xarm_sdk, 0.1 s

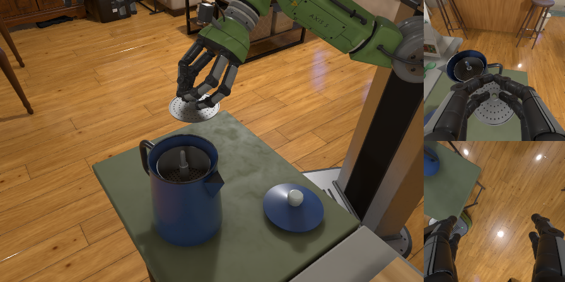R 708 -97 286, 7 7 -100, 82 -58 1, 126, tips 18 -74 147, 18 74 147, -18 74 147, -18 -74 147. L 547 178 209, 63 38 -67, 52 -85 1, 0, tips 18 4 146, 18 -8 146, -18 -15 146, -18 16 146. Camera 594 680 545, -13 -74 -66, -98 17 -1
right.set_servo_cartesian([707.6, -96.8, 286.1, 179.3, -5.6, 54.7])
right.set_gripper_position(850)
right.move_thumb(18.4, -73.8, 146.7)
right.move_index(18.4, 73.7, 146.7)
right.move_middle(-18.4, 73.7, 146.7)
right.move_ring(-18.4, -73.7, 146.7)
left.set_servo_cartesian([546.5, 177.9, 208.9, 179.6, -47.8, 31.9])
left.set_gripper_position(0)
left.move_thumb(18.4, 4.2, 146.0)
left.move_index(18.4, -8.4, 146.2)
left.move_middle(-18.4, -15.0, 146.3)
left.move_ring(-18.4, 15.7, 146.4)

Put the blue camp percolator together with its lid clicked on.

right.set_servo_cartesian([707.5, -96.8, 286.1, 179.2, -5.6, 54.7])
right.move_middle(-18.4, 73.6, 146.7)
right.move_ring(-18.4, -73.6, 146.7)
left.set_servo_cartesian([561.3, 228.1, 222.9, 180.0, -48.0, 34.4])
left.move_thumb(18.4, 2.2, 145.0)
left.move_index(18.4, -4.2, 144.4)
left.move_middle(-18.4, -11.1, 144.4)
left.move_ring(-18.4, 11.5, 144.8)
